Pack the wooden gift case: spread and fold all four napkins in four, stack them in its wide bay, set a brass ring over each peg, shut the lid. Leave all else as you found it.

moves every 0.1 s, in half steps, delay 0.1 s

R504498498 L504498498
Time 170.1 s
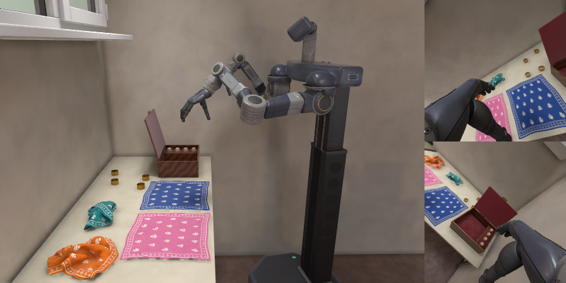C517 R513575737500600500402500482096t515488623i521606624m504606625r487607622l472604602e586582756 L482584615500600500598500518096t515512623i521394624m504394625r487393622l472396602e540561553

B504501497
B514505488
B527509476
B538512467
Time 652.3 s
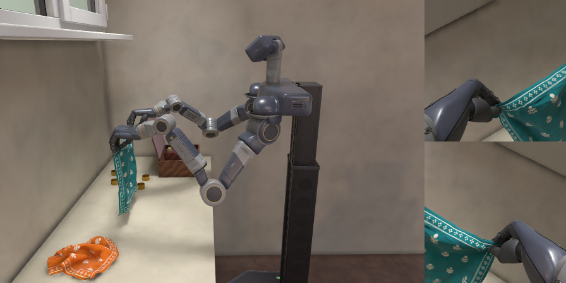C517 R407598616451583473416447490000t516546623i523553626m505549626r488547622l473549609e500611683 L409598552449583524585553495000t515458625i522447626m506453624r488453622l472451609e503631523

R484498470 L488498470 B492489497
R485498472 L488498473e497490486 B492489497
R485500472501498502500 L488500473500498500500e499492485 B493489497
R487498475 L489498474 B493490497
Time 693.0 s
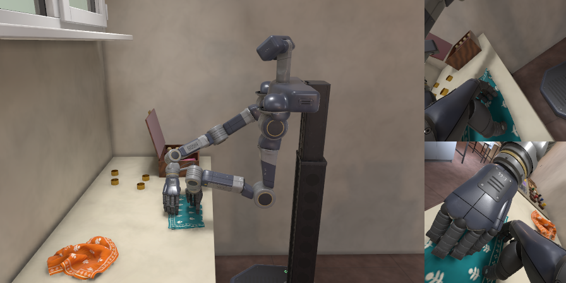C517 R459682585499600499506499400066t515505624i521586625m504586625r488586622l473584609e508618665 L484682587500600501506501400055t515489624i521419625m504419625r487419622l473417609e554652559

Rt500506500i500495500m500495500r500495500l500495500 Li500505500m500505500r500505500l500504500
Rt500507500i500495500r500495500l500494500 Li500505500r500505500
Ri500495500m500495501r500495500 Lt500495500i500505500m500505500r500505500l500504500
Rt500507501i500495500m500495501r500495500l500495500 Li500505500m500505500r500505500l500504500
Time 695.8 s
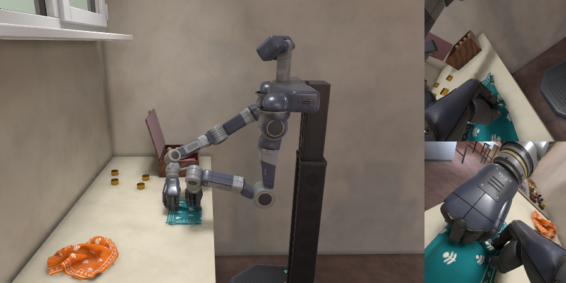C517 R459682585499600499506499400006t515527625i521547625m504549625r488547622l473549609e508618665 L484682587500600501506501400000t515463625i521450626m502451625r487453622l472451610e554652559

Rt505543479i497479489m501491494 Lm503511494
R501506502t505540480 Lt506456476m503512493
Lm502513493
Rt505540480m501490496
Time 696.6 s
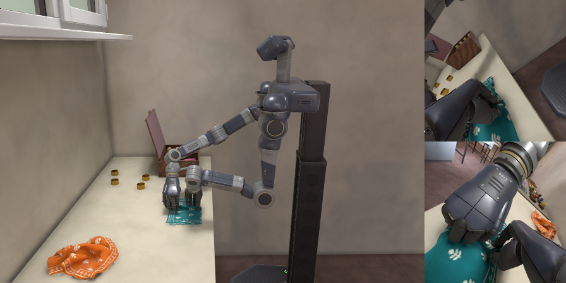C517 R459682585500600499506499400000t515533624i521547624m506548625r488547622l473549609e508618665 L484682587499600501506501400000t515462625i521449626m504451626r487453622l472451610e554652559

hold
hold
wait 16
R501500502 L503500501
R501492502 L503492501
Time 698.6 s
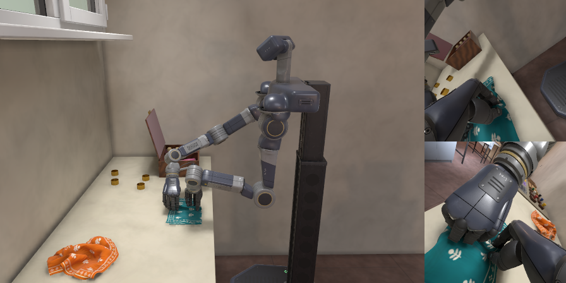C517 R459682585500600499506499400000t515533624i521547624m505548625r488547622l473549609e508618665 L484682587499600501506501400000t515462625i521449626m504451626r487453622l472451610e554652559

R499480503 L503480501
R499468503 L503468501
R501460502500502500500 L504460500500502500500
R498456501 L503456501
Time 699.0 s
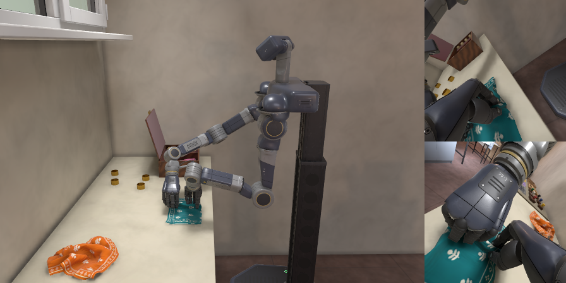C517 R459677585500600499506499400000t515534624i521547625m505548625r488547622l473549609e507616667 L483677587500600501506501400000t515462625i521449626m504450626r487453622l472451610e552652559

R496454502 L500456500
R495454503500502500500 L498456501500502500500
R495454503e489478508 L496456502
R493454504500502500500e488476507 L496456502
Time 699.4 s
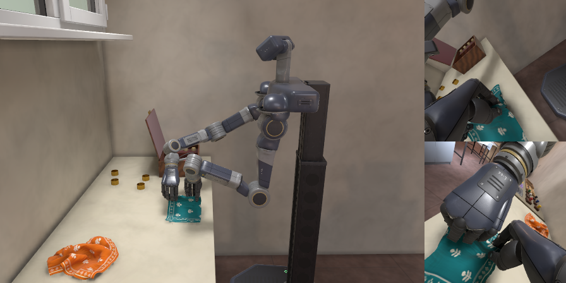C517 R458667585500600499504499400000t515534624i521547625m505548625r488547622l473549609e505613669 L483666587500600501504501400000t515462625i521449626m504450626r487453622l472451610e547651559

R491454505e489478506 L495456503500502500500
R491452505500502500500e490478503 L495456503
R491454505500502500500e490476503 L493456504
R491454505 L493456504e463488486
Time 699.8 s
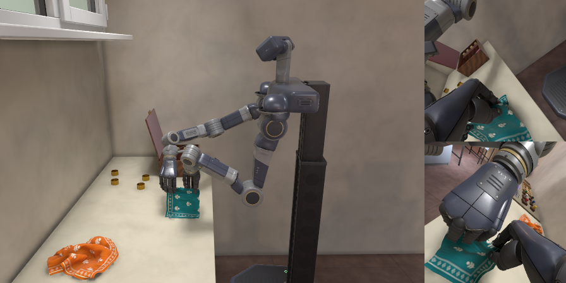C517 R456658586500600499503499400000t515534624i521547625m505548625r488547622l473549609e503608670 L481658588499600501503501400000t515462625i521449626m504450626r487453622l472451610e539650559

R491454505 L495456503500502500500e462488468
R491454505 L494456501e463484461
R491454505 L494456501e463482461
R491454505 L495456503e463480465
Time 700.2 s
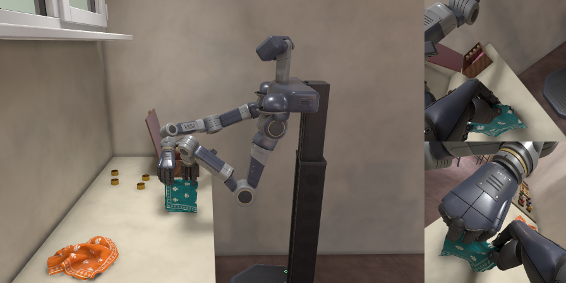C517 R454649587500600499503499400000t515534624i521547625m505548625r488547622l473549609e501603671 L479648588499600501502501400000t515462625i521449626m504450626r487453622l472451610e531647552

R491454505 L495456503e462480468
R492456506 L495458503e463478472
R494458506 L495462503e467478477
R494464506 L496466505e472480481
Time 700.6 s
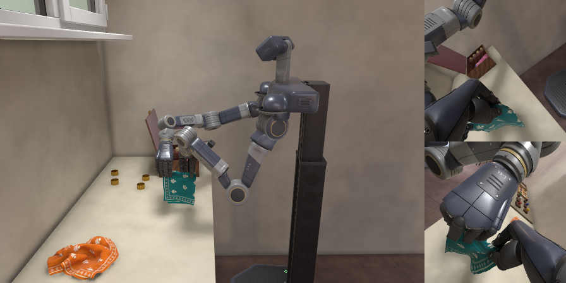C517 R452638587500600499503499400000t515534624i521547625m505548625r488547622l473549609e500598670 L477638588499600501502501400000t515462625i521449626m504450626r487453622l472451610e524642545

R495472503 L497474504e477484487
R497480504 L499482503e485488492
R499488503 L501490502
hold
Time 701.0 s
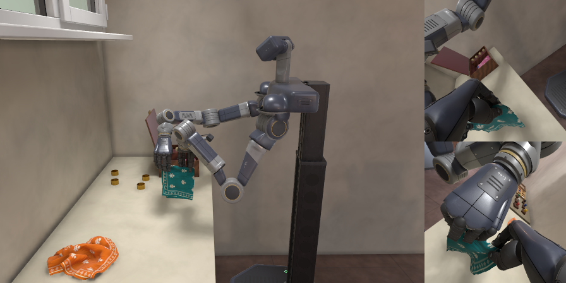C517 R451634588500600499503499400000t515534624i521547625m505548625r488547622l473549609e499596670 L476634588500600501502501400000t515462625i521449626m504450626r487453622l472451610e520639543

hold
hold
B506495500
B517486499
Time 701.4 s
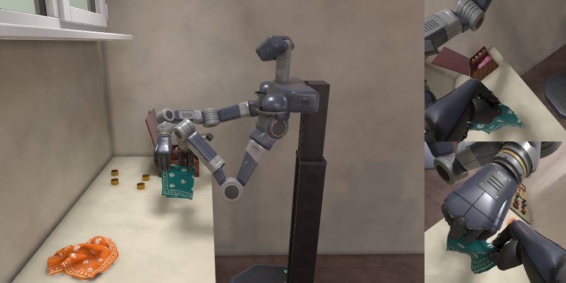C517 R451634588500600499503499400000t515534624i521547625m505548625r488547622l473549609e498596671 L476634588500600501502501400000t515462625i521449626m504450626r487453622l472451610e520639544

B529477499
B538470498
B542466498
L500500504 B541467498
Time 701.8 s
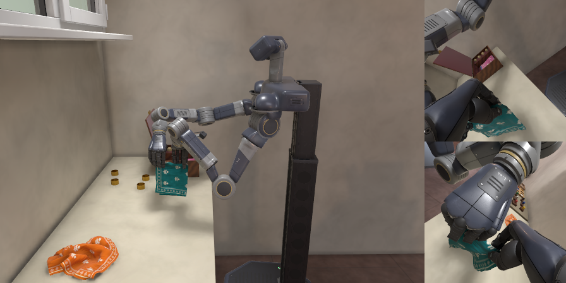C517 R439634601500600499502499400000t515534624i521547625m505548625r488547622l473549609e485596685 L464634601499600501502501400000t515462625i521449626m504450626r487453622l472451610e505639558

B535472498
B526479499
B513489500
hold
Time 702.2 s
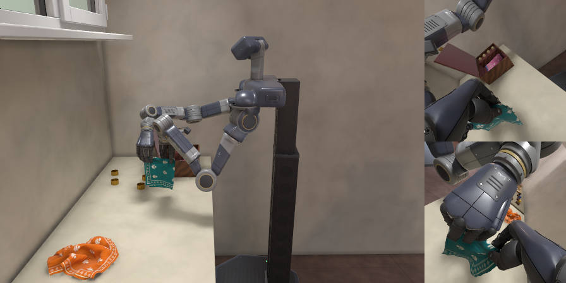C517 R426634615501600498502498400000t515534624i521547625m505548625r488547622l473549609e474596696 L451634616500600501501501400000t515462625i521449626m504450626r487453622l472451610e495639569

hold
hold
hold
hold
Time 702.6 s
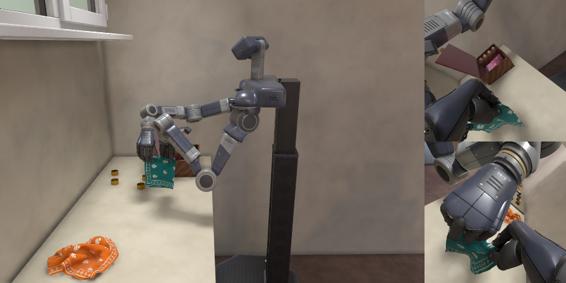C517 R427634613500600499502499400000t515534624i521547625m505548625r488547622l473549609e475596696 L452634614499600501501501400000t515462625i521449626m504450626r487453622l472451610e495639569

hold
hold
hold
hold
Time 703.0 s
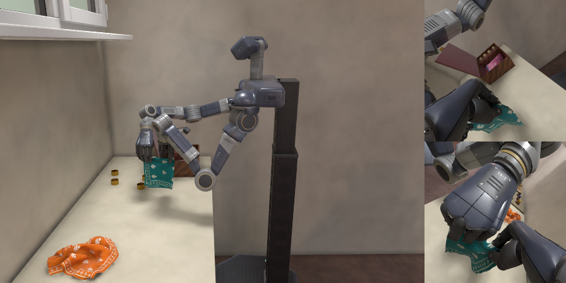C517 R426634614500600499502499400000t515534624i521547625m505548625r488547622l473549609e475596696 L451634615500600501501501400000t515462625i521449626m504450626r487453622l472451610e495639569

R503498501 L503498501
hold
hold
L503500501
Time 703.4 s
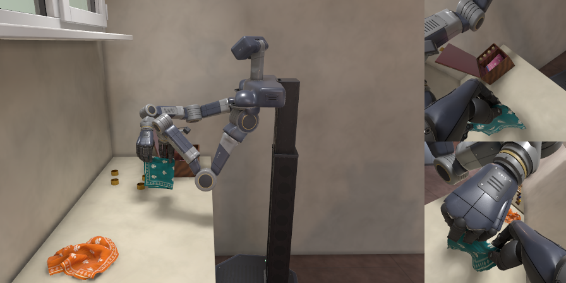C517 R426634614500600499502499400000t515534624i521547625m505548625r488547622l473549609e475596696 L451634615500600501501501400000t515462625i521449626m504450626r487453622l472451610e495639569

hold
hold
hold
hold
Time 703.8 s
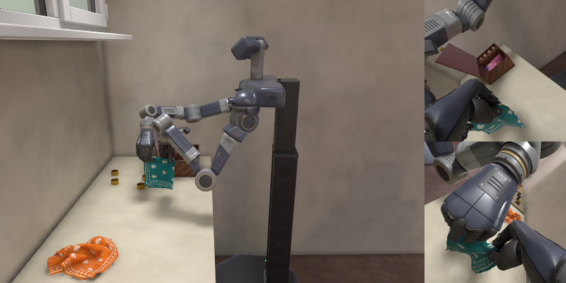C517 R427634614500600499502499400000t515534624i521547625m505548625r488547622l473549609e475596696 L451634615500600501501501400000t515462625i521449626m504450626r487453622l472451610e495639569

hold
hold
hold
hold
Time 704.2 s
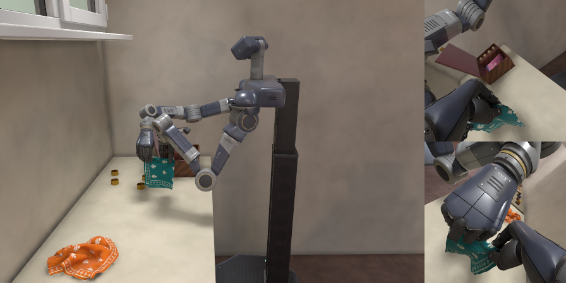C517 R427634614500600499502499400000t515534624i521547625m505548625r488547622l473549609e475596696 L451634615500600501501501400000t515462625i521449626m504450626r487453622l472451610e495639569

hold
R504498503 L504498503
R507500510 L509498509
R514500518 L514500518e502500495
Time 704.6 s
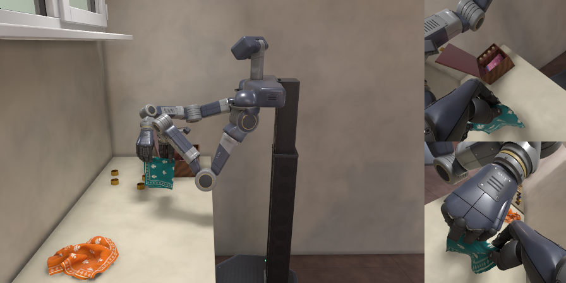C517 R427634614500600499502499400000t515534624i521547625m505548625r488547622l473549609e475596697 L451634615500600501501501400000t515462625i521449626m504450626r487453622l472451610e495640569

R520500528 L521500527e502498487
R526500536 L527500533e502498487
R531500545 L532500542e502498487
R534502550 L534502550e499494485
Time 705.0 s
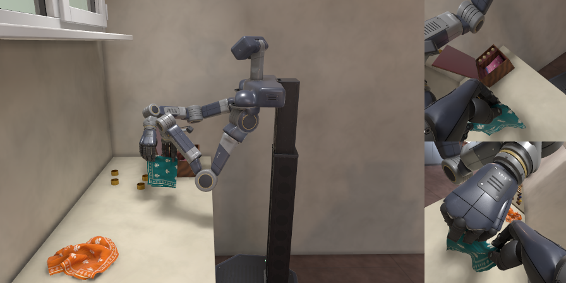C517 R432635621500600499502499400000t515534624i521547625m505548625r488547622l473549609e477599705 L457634622500600501501501400000t515462625i521449626m504450626r487453622l472451610e496639566

R534502555 L533502553e492490481
R532502555 L533504553e492492493
R529502555 L531504554e493498508
R527504556 L529504555502498499500
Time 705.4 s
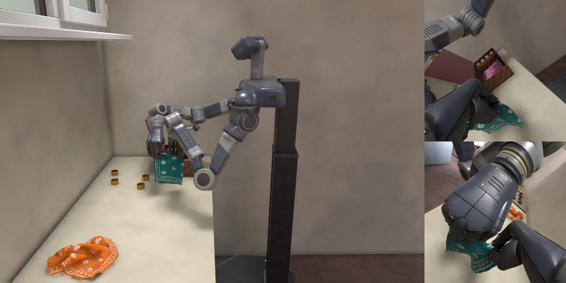C517 R438635632500600499502499400000t515534624i521547625m505548625r488547622l473549609e483603717 L462635632500600501501501400000t515462625i521449626m504450626r487453622l472451610e494638565

R525504559 L526504557
R520504559 L524504557
R518504559500498500500 L520504559
R514504560e527506538 L515504558
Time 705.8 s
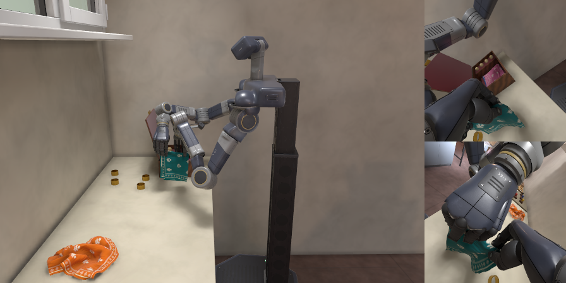C517 R442636644500600498502498400000t515534624i521547625m505548625r488547622l473549609e489607726 L467636645500600501502501400000t515462625i521449626m504450626r487453622l472451610e492638571

R510504561e526502536 L511504558
R505504561 L507506560
R503506562 L503506562
R501506561 L503506560
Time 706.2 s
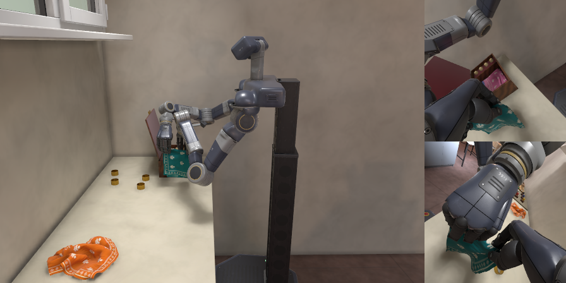C517 R444638657500600498502498400000t515534624i521547625m505548625r488547622l473549609e495609733 L469638658500600501502501400000t515462625i521449626m504450626r487453622l472451610e487635577

R501506561 L501506561
R501504561 L501506561
R500506559e521496523 L502506558
R500506555 L501506554
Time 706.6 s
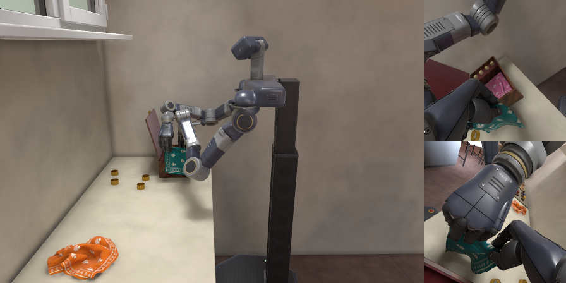C517 R444639670500600498502498400000t515534624i521547625m505548625r488547622l473549609e501610739 L468639671500600501502501400000t515462625i521449626m504450626r487453622l472451610e483632585

R498504535 L502504533
R499500512 L501500511
hold
hold
